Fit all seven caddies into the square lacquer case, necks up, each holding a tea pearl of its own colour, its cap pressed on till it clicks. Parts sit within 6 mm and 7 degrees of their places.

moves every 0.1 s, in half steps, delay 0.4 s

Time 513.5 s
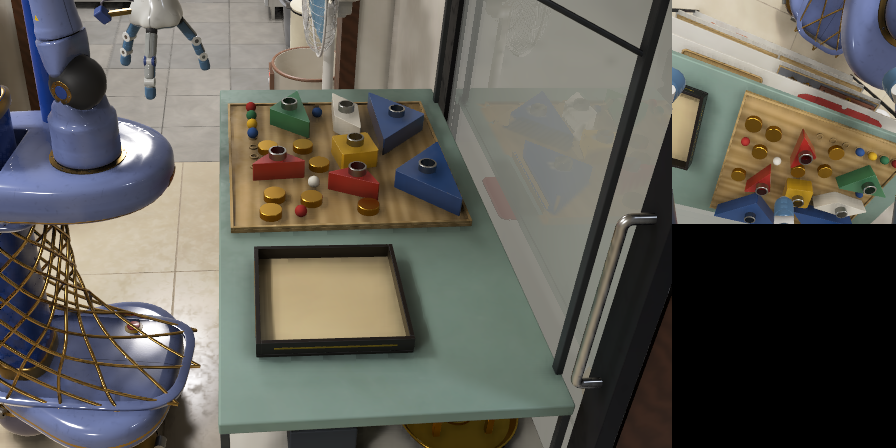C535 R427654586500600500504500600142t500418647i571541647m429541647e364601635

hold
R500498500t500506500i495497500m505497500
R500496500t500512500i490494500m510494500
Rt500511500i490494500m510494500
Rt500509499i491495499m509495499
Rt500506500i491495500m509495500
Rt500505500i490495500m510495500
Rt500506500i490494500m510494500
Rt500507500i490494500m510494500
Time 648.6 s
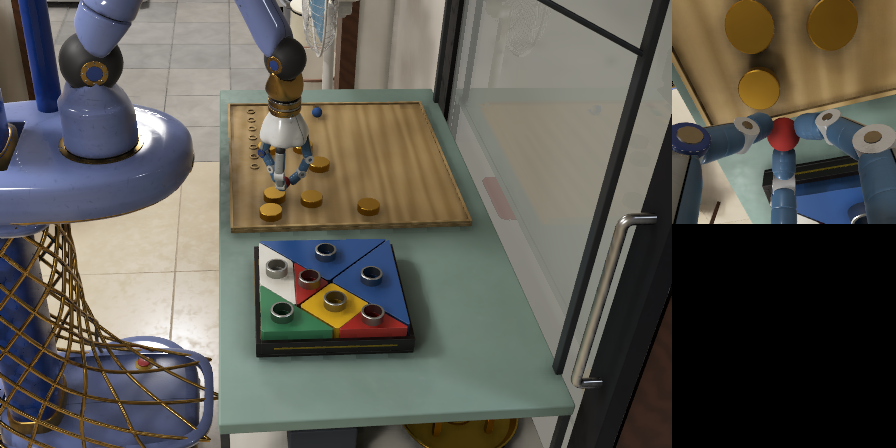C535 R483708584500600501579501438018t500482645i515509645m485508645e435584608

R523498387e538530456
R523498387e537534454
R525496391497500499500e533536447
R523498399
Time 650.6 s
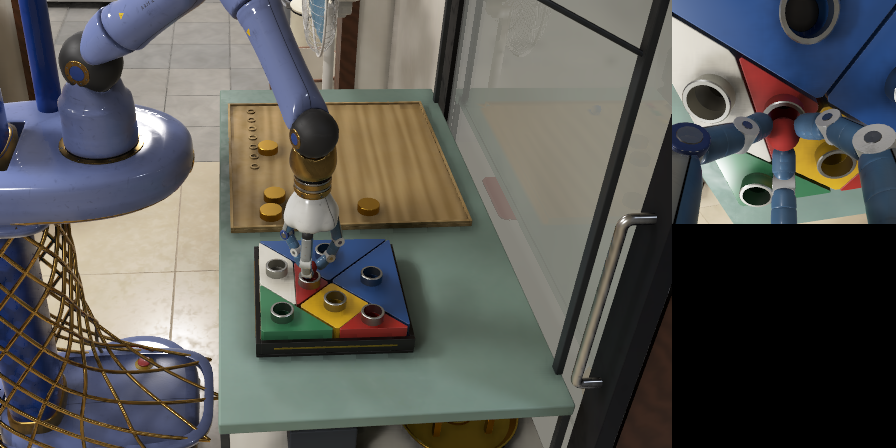C535 R497711525500600500579500438018t500482645i515509645m485508645e456602578

Rt500497499i502501499m498501499
hold
Rt500498500i503501500m497502500
R500496500t500498501i503501501m497502501
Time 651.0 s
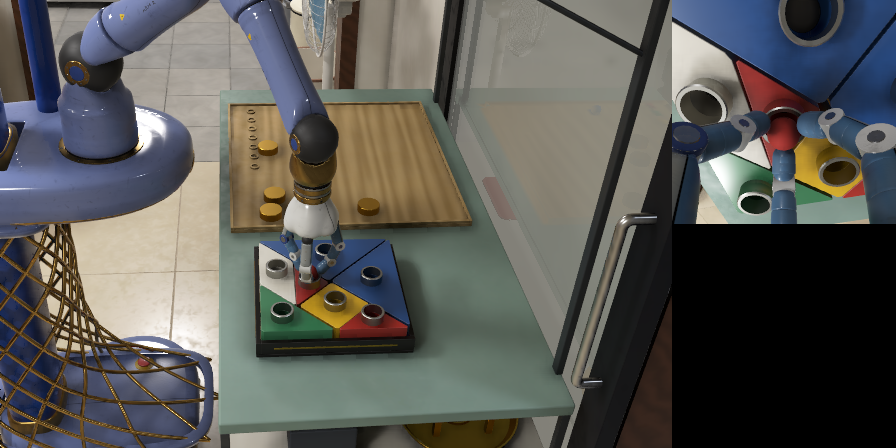C535 R497713525500600500579500438023t500480646i517510646m483510646e456603577

R499486503m497502501
R499478511t500495501i506503501m494503501
R499476536t500493501i507504501m493504501
R501480565
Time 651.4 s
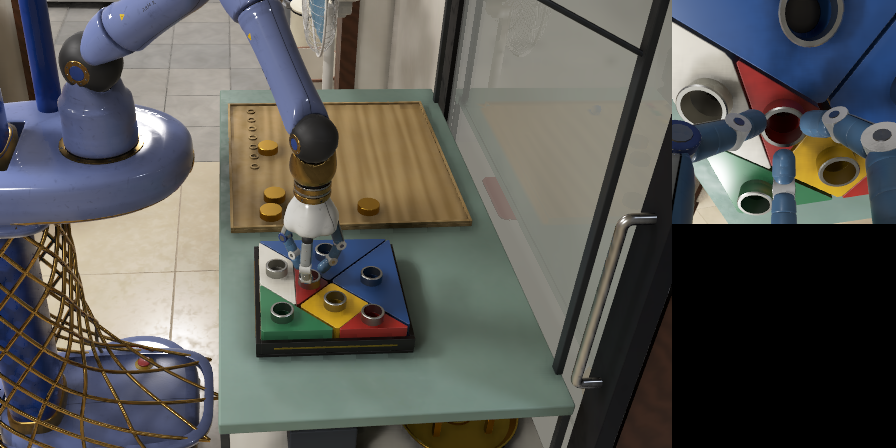C535 R497713525500600500579500438029t500477645i519511645m481511645e456603577

R501484592
R500488608
R500492614
R501496616501498502500
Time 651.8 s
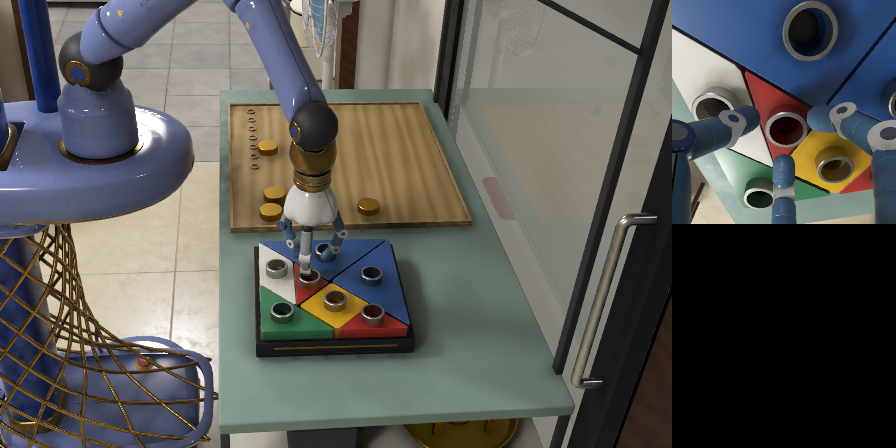C535 R496709530500600500579500438042t500471647i525514646m475515646e454600580

R501498616
R501500616e481484563
R501500616
R501502616
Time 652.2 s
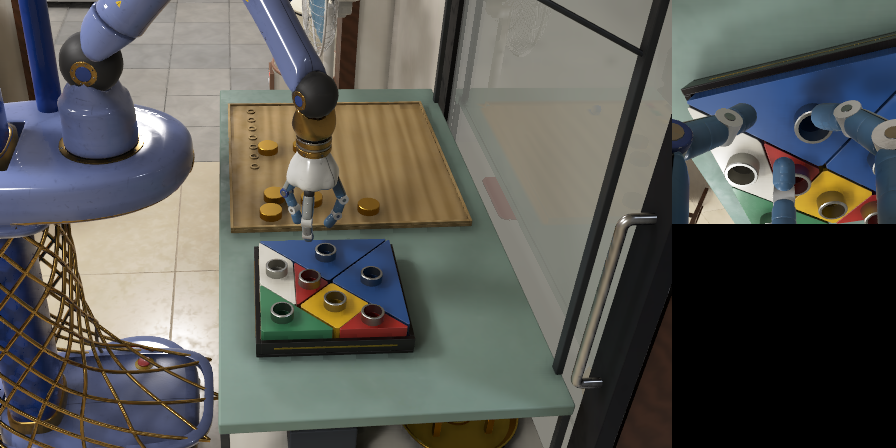C535 R497707552501600500579499438046t500469647i527515646m473516647e450593592

R501502616
R501504616
R501504616
R501504616
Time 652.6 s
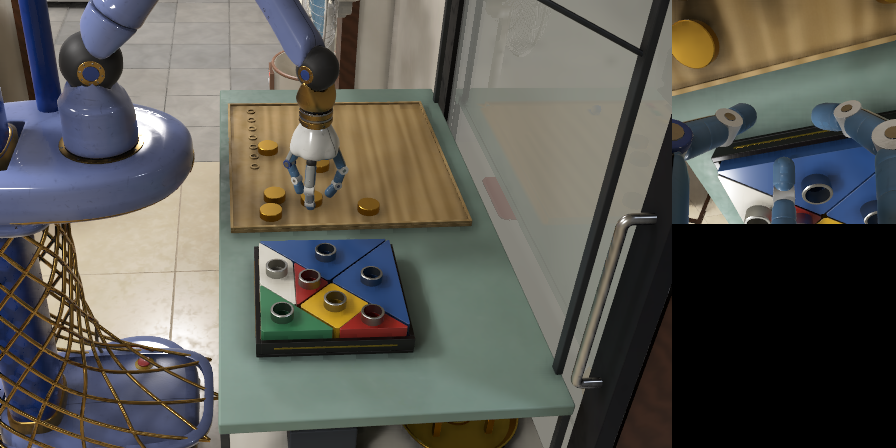C535 R497707577500600500579500439046t500469647i527515646m473516647e445590605

R501506616
R499506616
R499508616
R500508614
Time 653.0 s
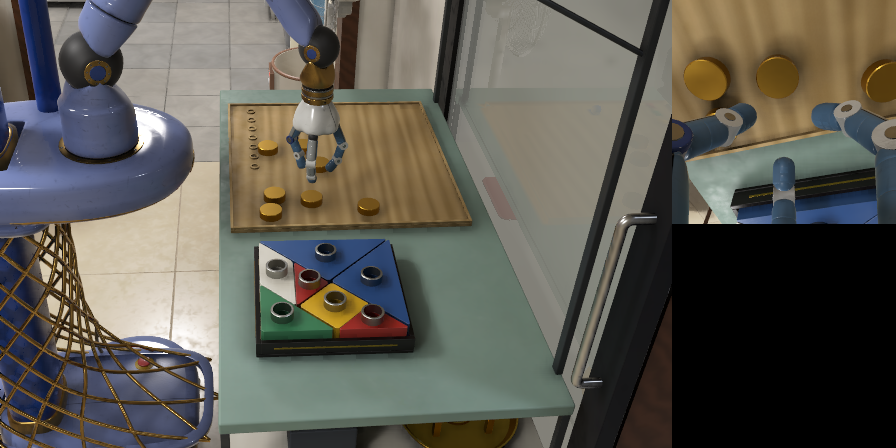C535 R497708601500600499579500439046t500469647i527515646m473516647e441589616

R500508614502498499500
R501508616
R501508616e490528558
R498510614
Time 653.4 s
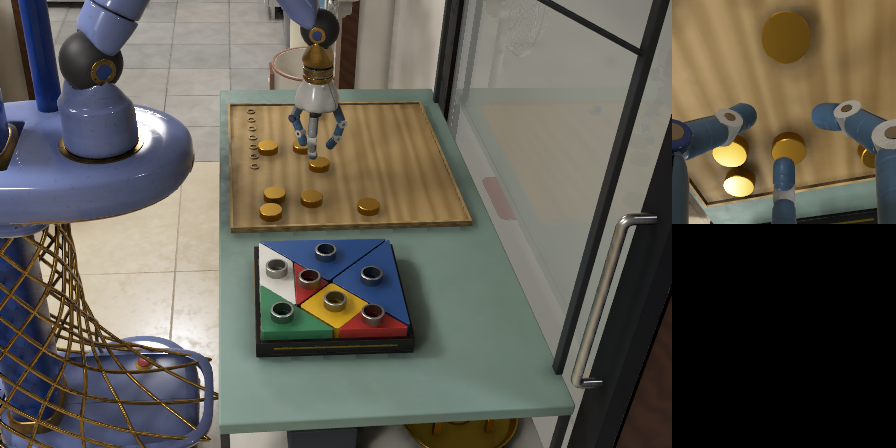C535 R497709625500600499579500439046t500469647i527515646m473516647e439590627

R498512614
R500514614
R500514614
R500516614
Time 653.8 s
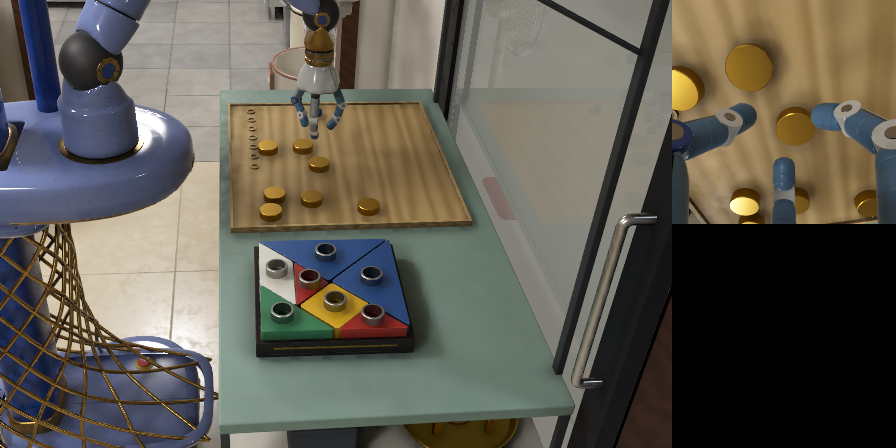C535 R497711649500600499580500440046t500469647i527515646m473516647e437595638

R499518610
R500522601
R499530580
R501536554
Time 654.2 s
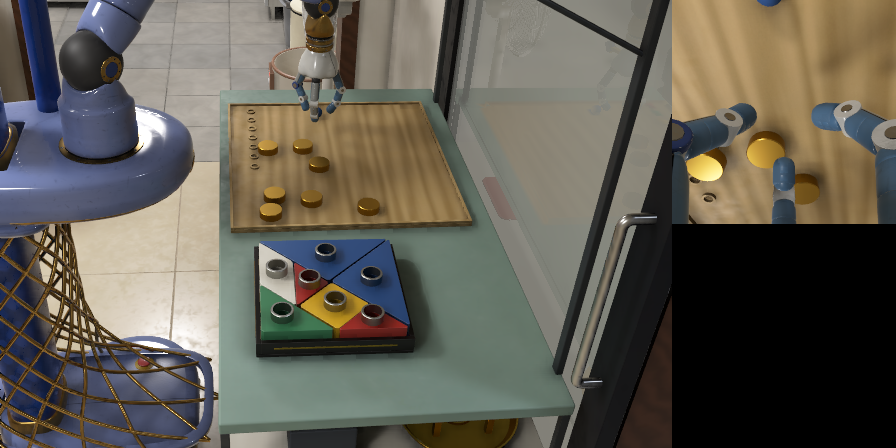C535 R497714673500600499580500439046t500469647i527515646m473516647e435603649

R501534527
R501528508
R500516500
R501506497
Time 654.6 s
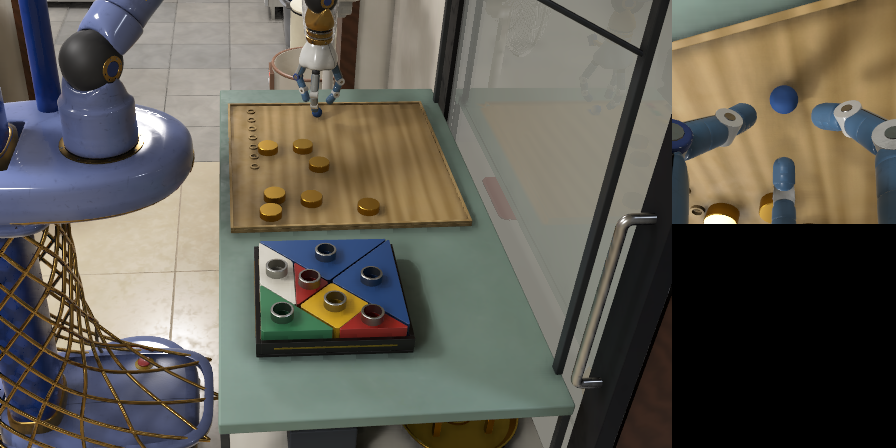C535 R497719692500600499580500440046t500469647i527515646m473516647e436614658

hold
hold
hold
hold
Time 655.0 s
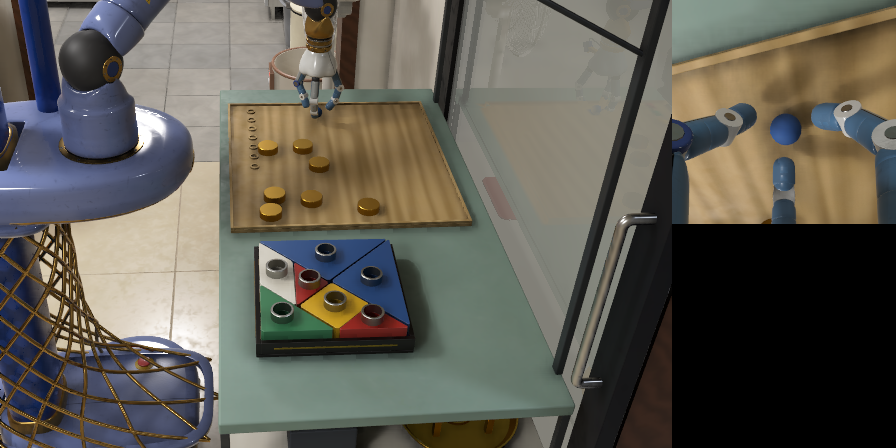C535 R497724694500600500580500440046t500469647i527515646m473516647e437619661

R500506500
R502512499t500503500i498499500m503499500
R502510499t500509500i493496500m507496500
Rt500512500i490494500m510494500
Rt500508500i490494500m510494500
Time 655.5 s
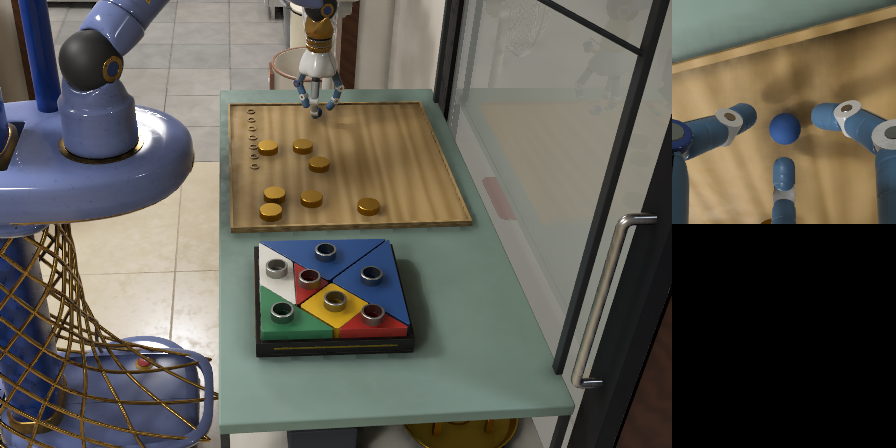C535 R497724694500600500580500440046t500469647i527515646m473516647e437618661

Rt500506500i496498500m505497500
Rt500501499m501499499
Rt500508496i491495495m509495495
Rt500513494i484491491m517490491
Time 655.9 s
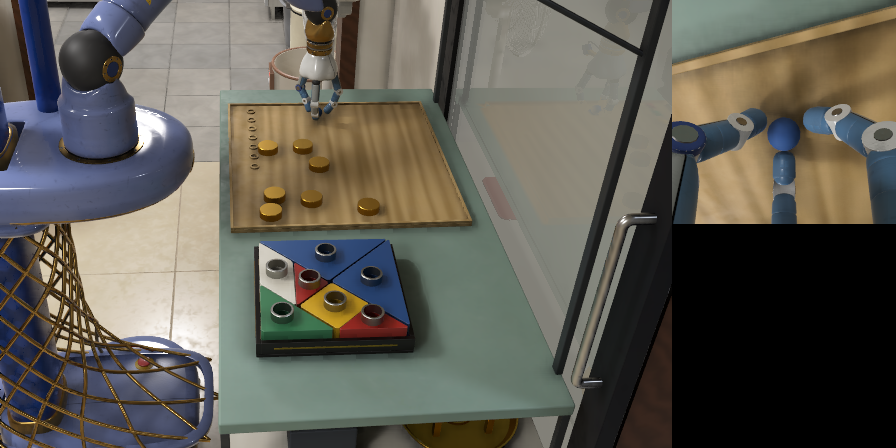C535 R497726694500600500580500440028t500479647i520511647m480512647e438619661

R499498498t500512495m515491492
R499488498t500512494i484491491m516491491
R500476494
R501468470
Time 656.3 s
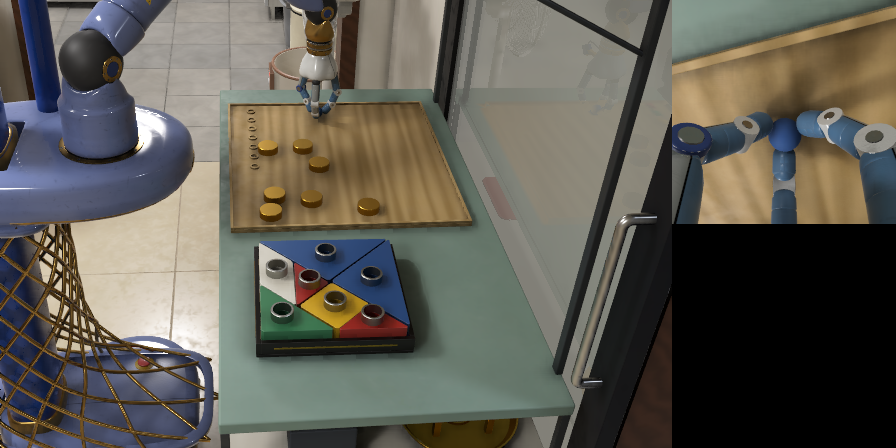C535 R497726694500600500580500440020t500482646i516509646m484509646e438619661

R503464440i485491492
R505464414
R506470397t500513494i482490490m518489490
R504476391t500515492i480489488m520488488e500454456
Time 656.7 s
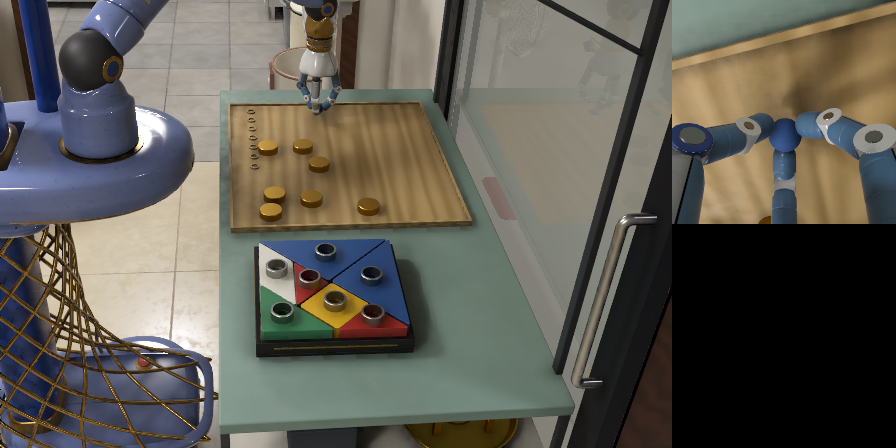C535 R497723693500600500580500440019t500483646i516509645m485509646e437618660

R504478387t500516492i479488487m521487487
R504480387
R506482386i479489488
R506484386
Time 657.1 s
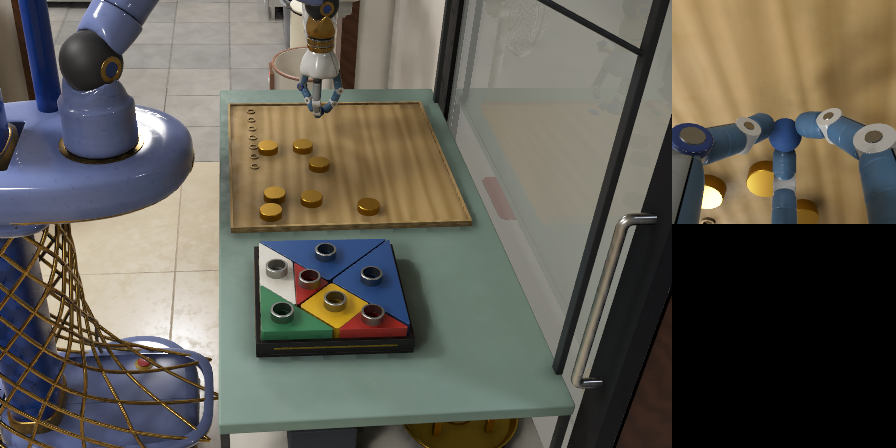C535 R498716675501600500580500440019t500483646i516509645m485509646e437607652

R504486385
R504486385i480489488m520488488
R504486387
R506488386
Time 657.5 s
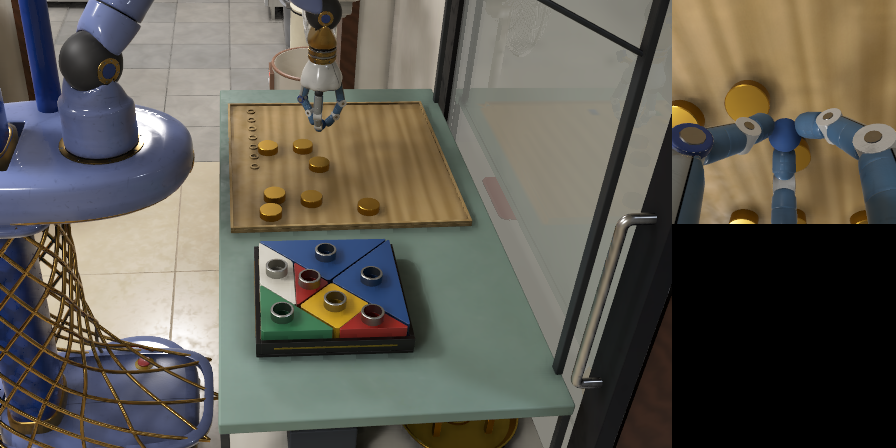C535 R499712651500600501580500440019t500483646i515509645m485509646e438598641

R506490386
R504490387
R504490387e514496460
R504490385498500501500
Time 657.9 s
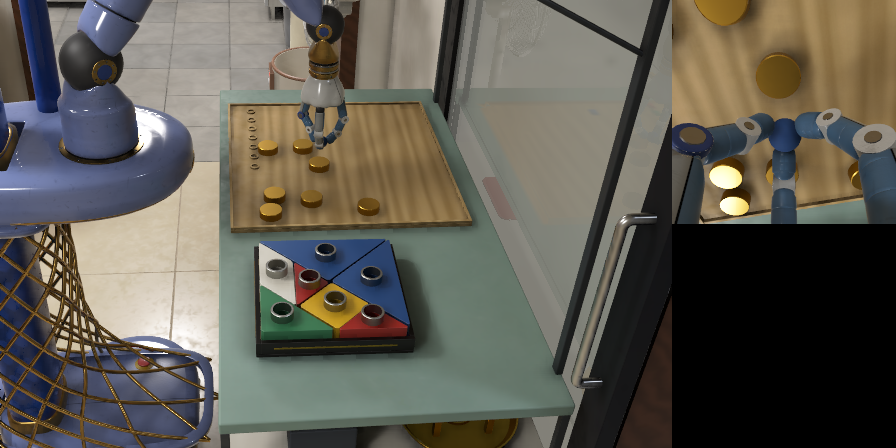C535 R500710627500600501580500440019t500483646i515509645m485509646e440593630

R504490385
R506492384
R506492386
R504494387
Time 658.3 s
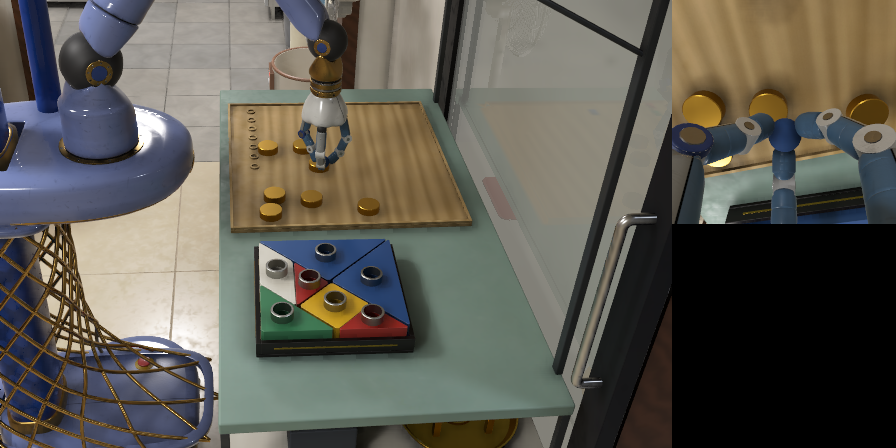C535 R501708604500600501580500440019t500483646i515509645m485509646e442591619

R504494387
R504496385
R504496387
R504498398
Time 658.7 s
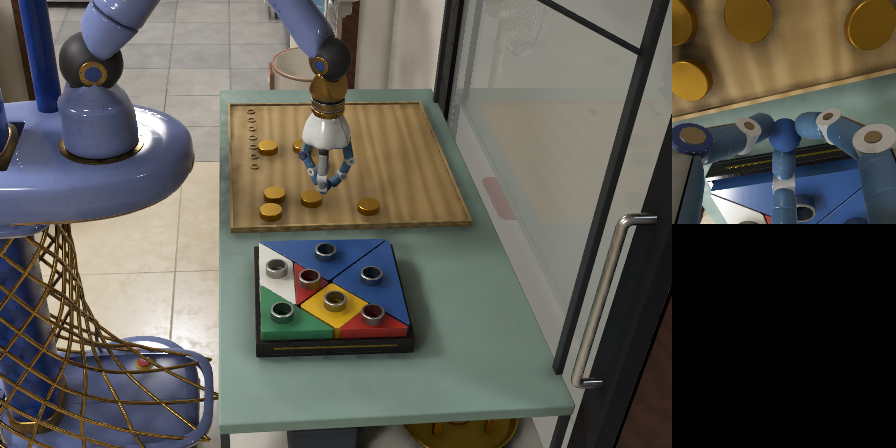C535 R502706580500600500580500440019t500483646i515509645m485509646e446591609

R504500410
R502504436
R502504461
R501504485
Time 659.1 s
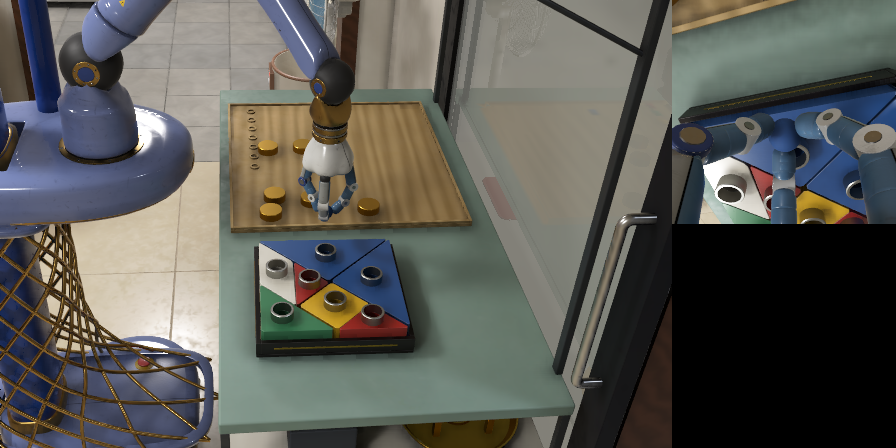C535 R503705556500600501580501440019t500483646i515509645m485509646e451594597

hold
hold
hold
R498504501
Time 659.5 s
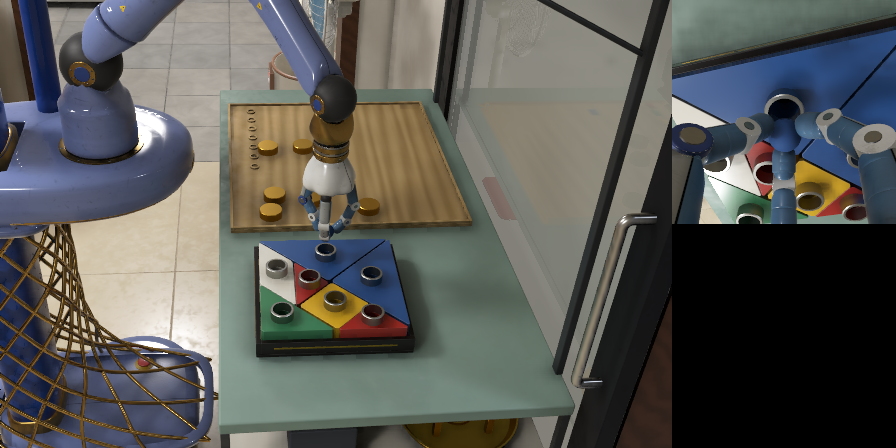C535 R503706544500600500580500440019t500483646i515509645m485509646e454597590

R498512501
R498522501
R500528500t500511495i485492492m515492492
R500526500t500504499i495497498m505497498
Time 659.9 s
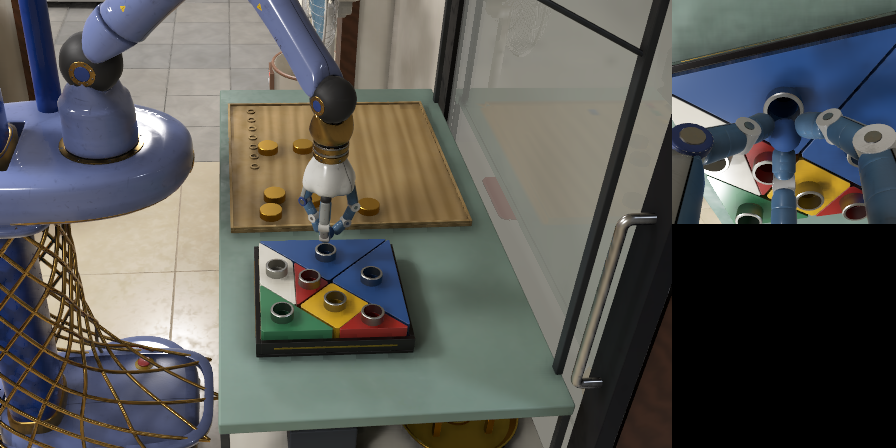C535 R503706544500600500580500440019t500483646i515509645m485509646e454598589

R500518500t500499500i501500500m499500500
Ri501501500m499501500
R498502501t500499499i501501499m499501499
Rt500498499i501501499m499501499
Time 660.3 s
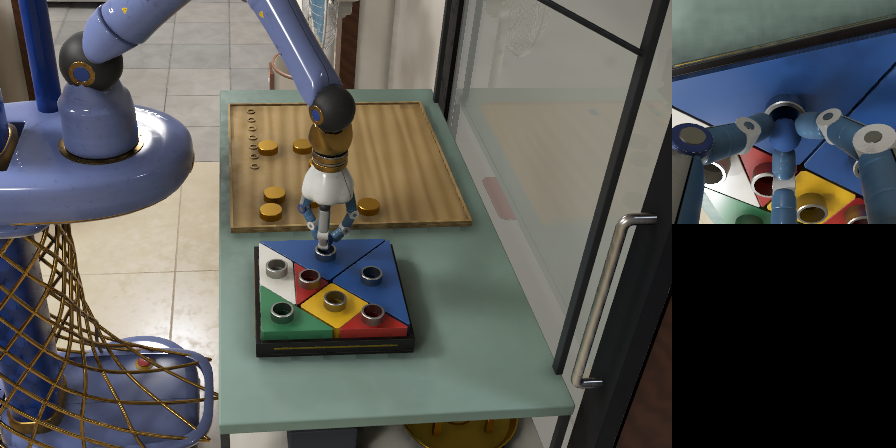C535 R503711545500600500580500440019t500483646i515509646m484509646e455599589

R500500500t500496500i503502500m497502500
hold
Rt500497501
Rt500497501i502501501m498501501
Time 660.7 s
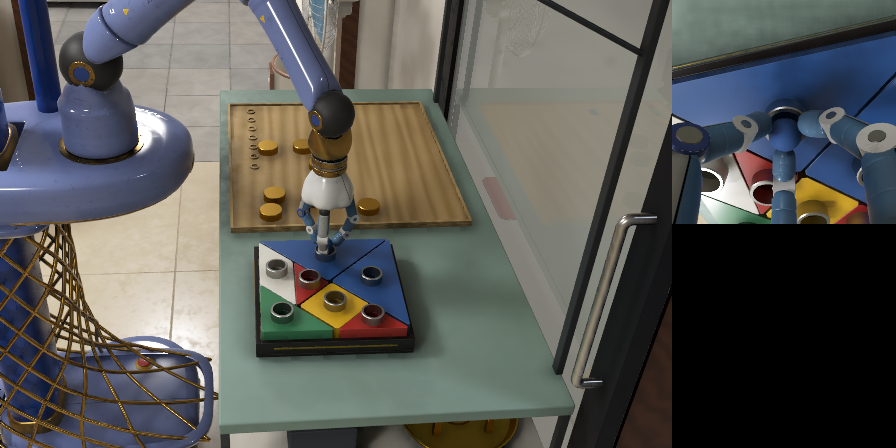C535 R503713545500600500580500440024t500481646i517510646m482510646e456600588

R500496500
R501486502
R506478513t500495500i504502500m496502500
R516478535t500490500i509505500m491505500
R527484561t500486500i513507500m487507500e500494544
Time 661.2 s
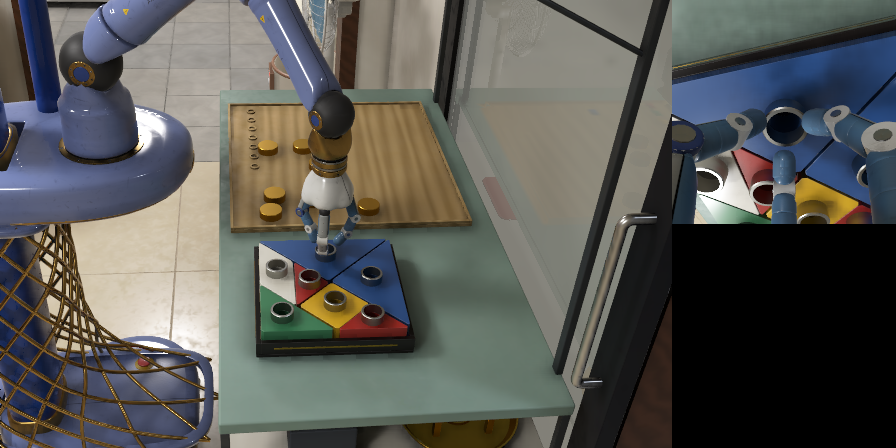C535 R503713545500600500580500440031t500477646i520512646m480512646e456600588

R537494585t500488500i511506500m489506500
R542502600500498500500t500493500
R543508604
R543512604500498500500
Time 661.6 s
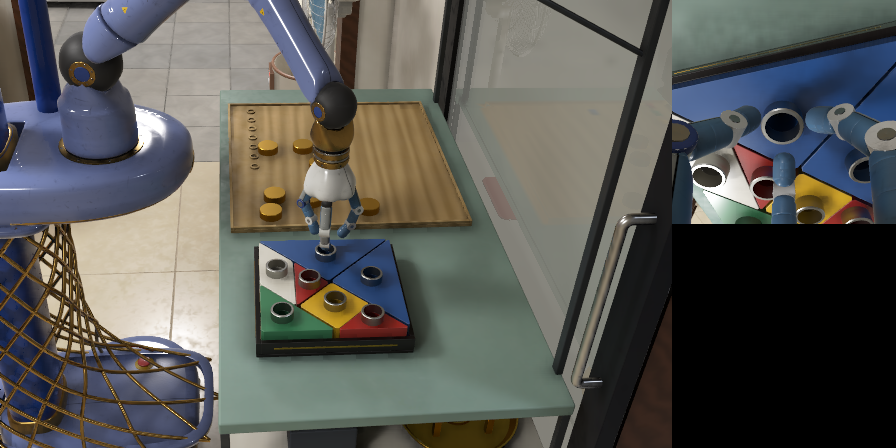C535 R504709548500600500580500440041t500471647i524514646m476514647e455599591

R545518603500498500500
R544524601
R540528596
R537534585501498497500
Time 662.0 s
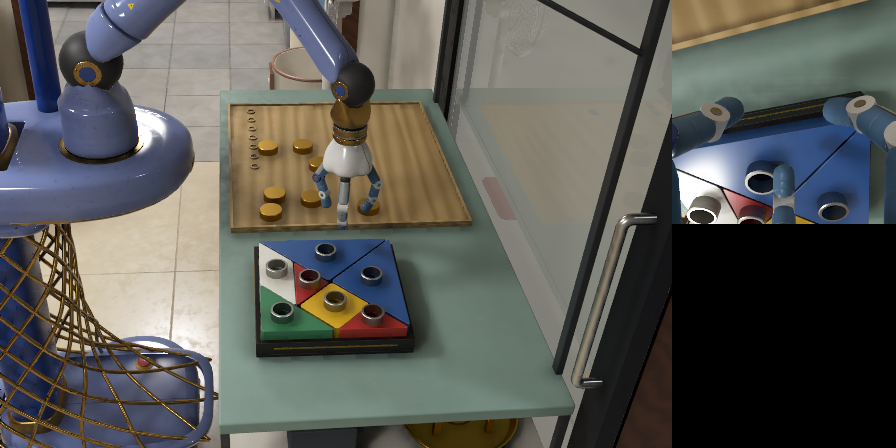C535 R513709567500600500580500440065t500459647i535520646m465520647e456599602

R527544563
R517548539
R506540517
R501526504
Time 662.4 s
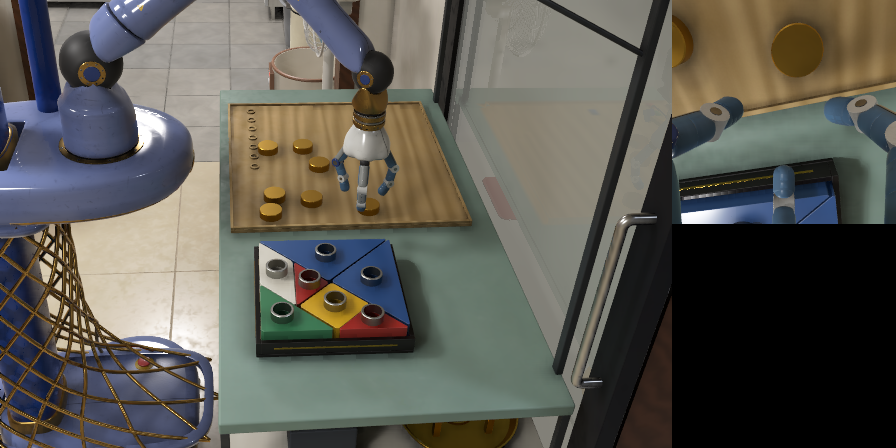C535 R522714588499600499581500441065t500459647i535520646m465520647e460605612

R499512498
R499502498500500500500
hold
hold
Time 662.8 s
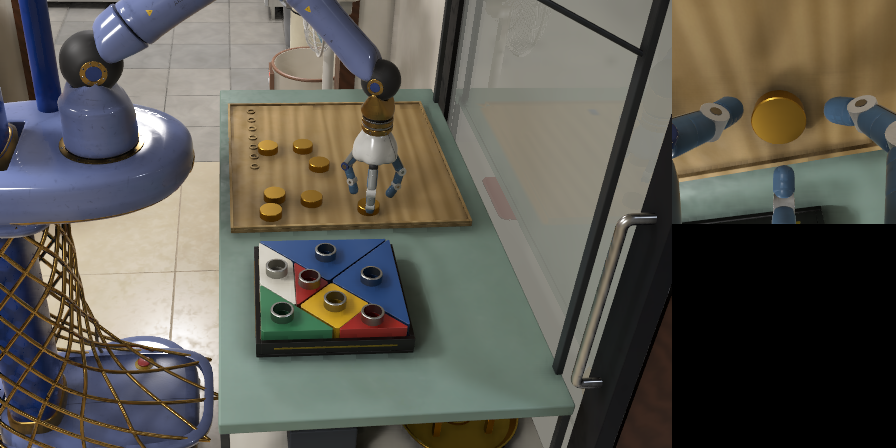C535 R526723597500600499581499442066t500459647i535520646m465520647e464611616

R496510501
R493518504503500501500t500503500i498499500m503499500
R495514504t500509500i493496500m507496500
R497506499500500500500t500512500i490494500m511494500
Rt500512500i490494500m511494500
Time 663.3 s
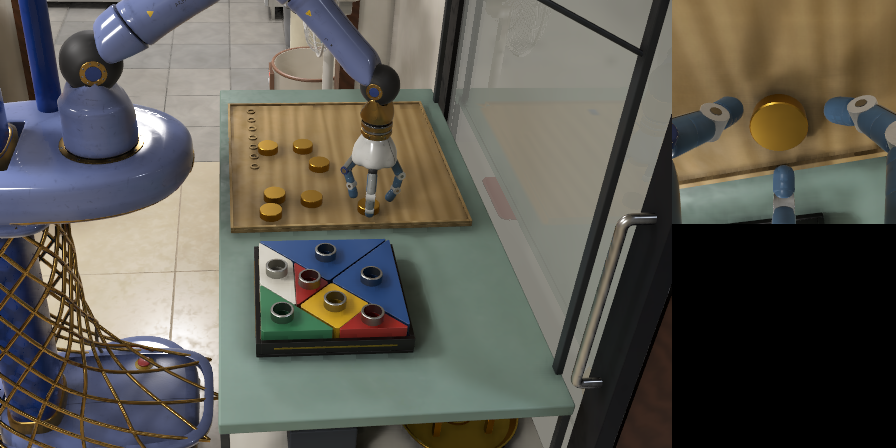C535 R526724597500600499581499442066t500459647i535520646m465520647e464612616

Rt500503499i497498499m503498499
Rt500511496i487493495m513492495
Rt500520491i476486488m524486487
Rt500526488i470483482m531482481
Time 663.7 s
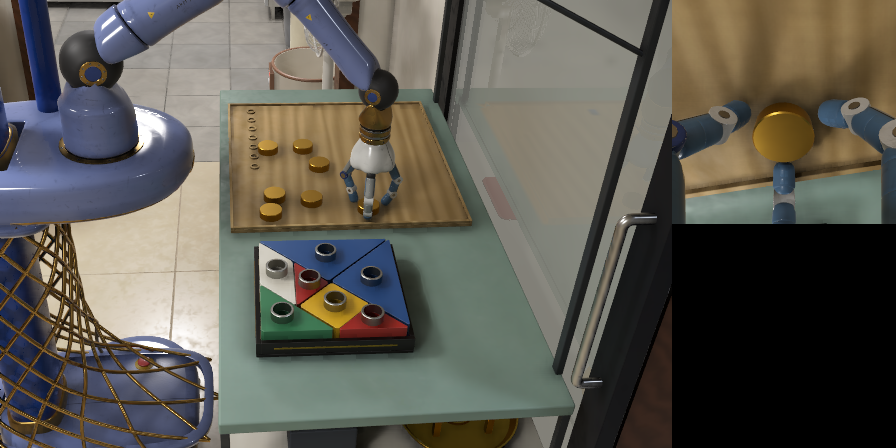C535 R525727598500600500581500442051t500467647i530517647m471517647e465613615

R500496500i471483483
R500486500
R498476494
R489462474
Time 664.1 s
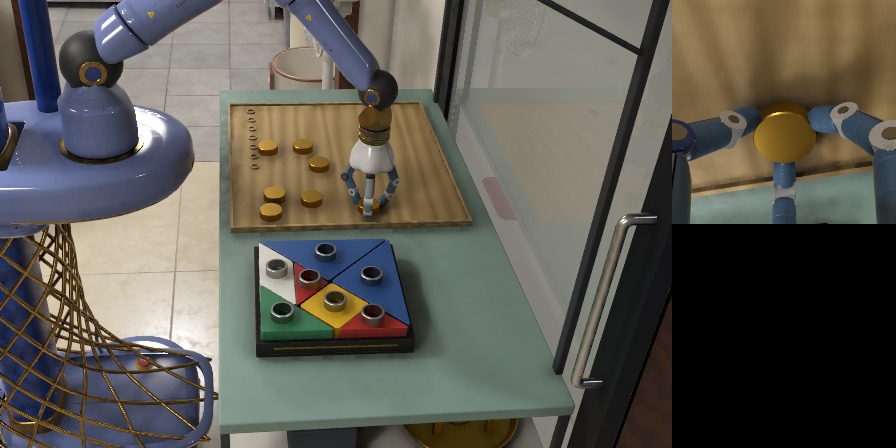C535 R525727597500600500581500442039t500473646i524514645m476514646e465613616

R478452448
R468452422
R462458405i471484484m529481483
R460464398e481470456
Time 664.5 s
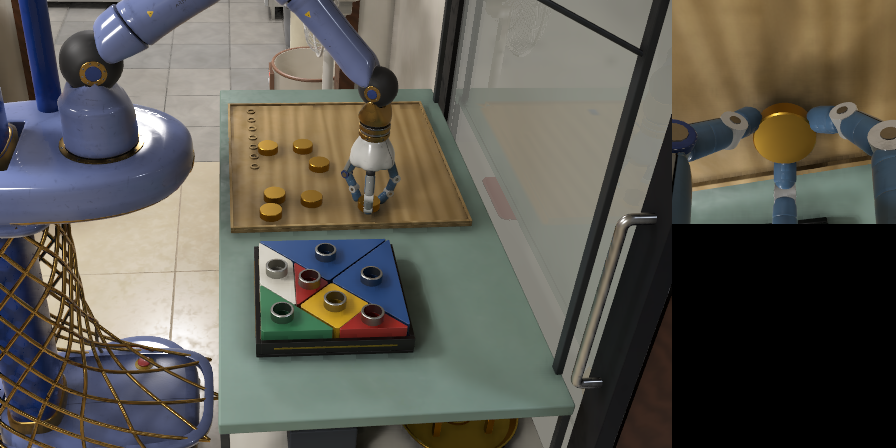C535 R525725597500600500581500442038t500473646i524513645m477515646e464612615

R457468396e484476457
R457472396
R458474394
R456476392
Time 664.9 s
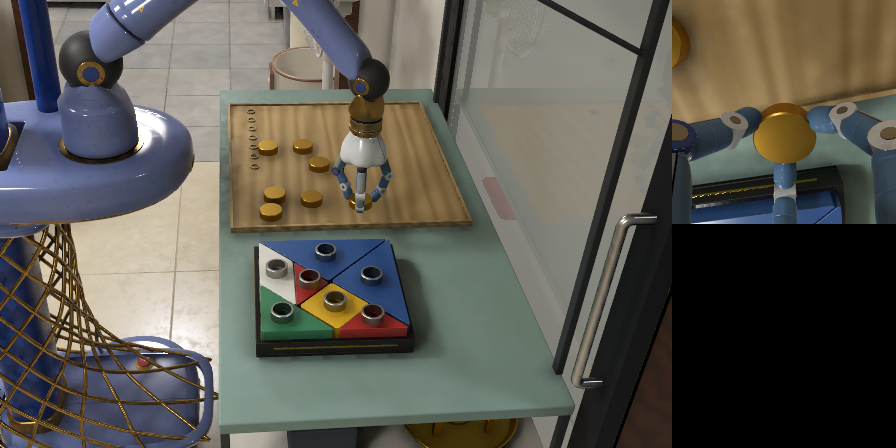C535 R519715583500600500581500442038t500473646i523513645m477514646e459603608

R456478394
R456482394
R458484394
R456486392
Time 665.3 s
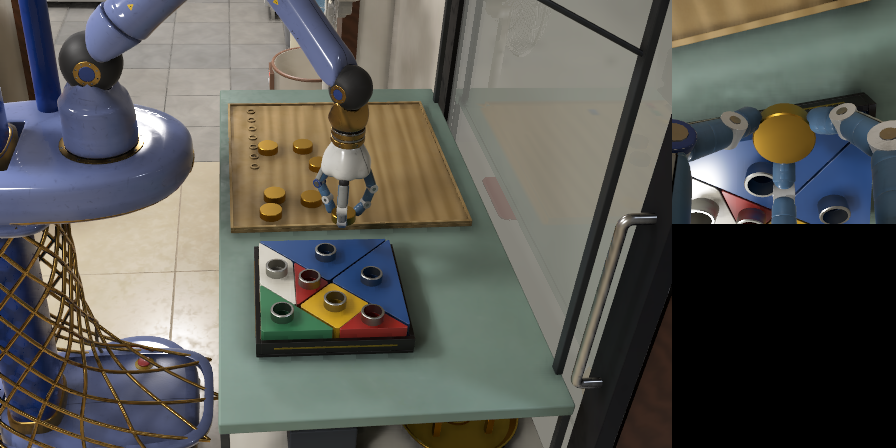C535 R510709561500600500581500442038t500473646i523514645m476514646e456599598

R456486392
R456490392
R457494396
R460500404
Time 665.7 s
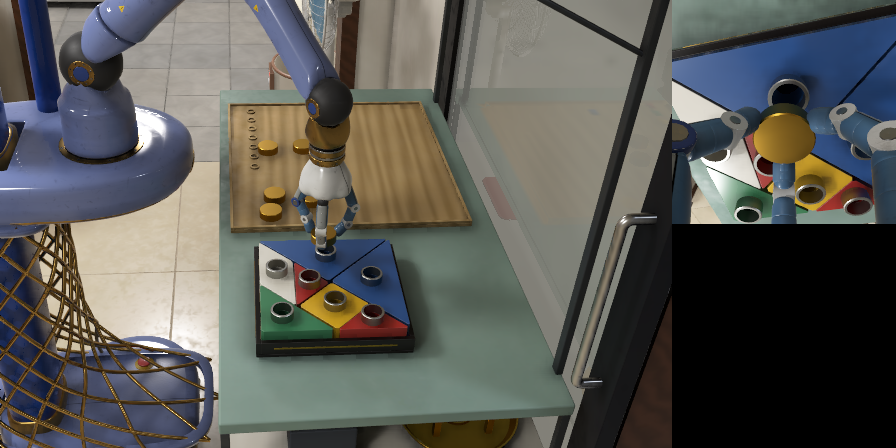C535 R501705539500600501581500442038t500473646i523514645m476514646e453597586

R466506417
R477512442
R487514468
R494508487i473483484m530481482
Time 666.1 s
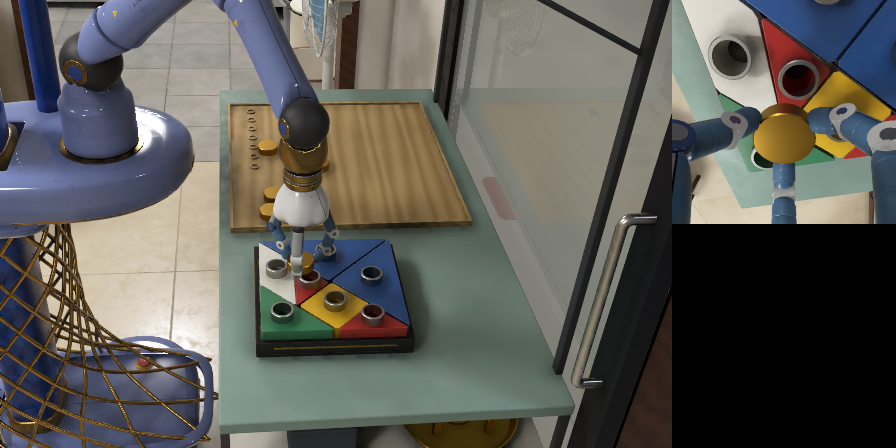C535 R491703517500600501581501442038t500473646i523514645m476514646e451600574

hold
R500500500
hold
hold
